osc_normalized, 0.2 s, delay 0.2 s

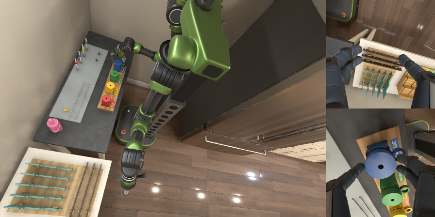R 356 -219 960, -5 1 -100, -98 18 5, 61, tips 0 -40 145, 12 38 147, -12 38 147. L 117 631 1151, 0 0 -100, -22 97 0, 70, tips 0 44 146, 12 -43 147, -12 -43 147. Base. Camera 213 655 2012, -24 -46 -85, -94 -13 33

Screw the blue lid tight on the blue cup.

[0.000, 0.000, 0.000, 0.000, 0.000, -0.019, 0.39, 0.000, 0.014, 0.000, 0.000, -0.013, 0.000, 0.000, -0.013, 0.000, 0.000, 0.000, 0.000, 0.000, 0.000, 0.000, -0.11, 0.000, 0.000, 0.000, 0.000, 0.000, 0.000, 0.000, 0.000, 0.000, 0.000, 0.000, 0.000]
